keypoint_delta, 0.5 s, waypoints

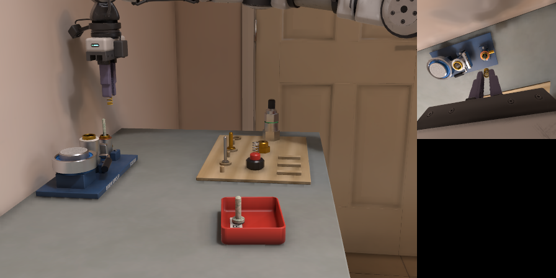R -230 184 1123, -1 100 0, 22 0 98, 13. Base. Camera 360, 0 26 97, 100 2 0

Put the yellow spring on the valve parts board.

R690528473505500513499500488 B500500500
